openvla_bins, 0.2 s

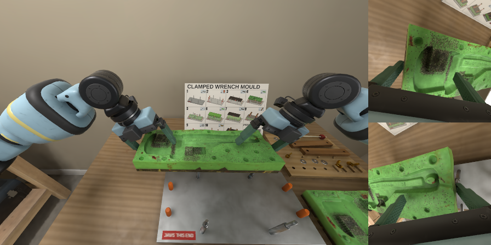R 223 75 388, -41 70 59, 91 33 25, 110. L -90 72 391, 41 70 59, 91 -32 -26, 110. Base. Head 0 40. Camera 512, 0 -76 -64

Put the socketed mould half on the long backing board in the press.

143 137 118 128 128 128 255 143 137 118 128 128 128 255 128 128 128 128 128
